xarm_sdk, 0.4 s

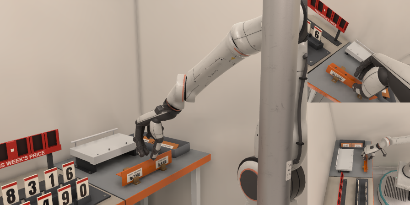R 532 48 88, 8 3 -100, 96 26 9, 22, tips 21 45 176, 34 88 178, 9 88 178, -14 57 94, -30 56 85. Camera -350 569 474, 83 -52 -19, -53 -84 -4
arm.set_servo_cartesian([532.3, 48.4, 88.5, 174.9, -0.6, 105.2])
arm.set_gripper_position(138)
arm.move_thumb(21.3, 44.9, 176.4)
arm.move_index(33.9, 88.2, 178.1)
arm.move_middle(9.1, 88.3, 177.9)
arm.move_ring(-14.0, 56.7, 93.8)
arm.move_little(-30.1, 55.5, 84.6)

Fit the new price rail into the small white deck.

arm.set_servo_cartesian([533.6, 49.1, 88.0, 175.0, -0.6, 105.1])
arm.set_gripper_position(136)
arm.move_thumb(21.4, 44.6, 176.5)
arm.move_index(33.9, 87.7, 178.1)
arm.move_middle(9.1, 87.7, 177.8)
arm.move_ring(-14.1, 56.7, 93.9)
arm.move_little(-29.9, 55.2, 84.8)
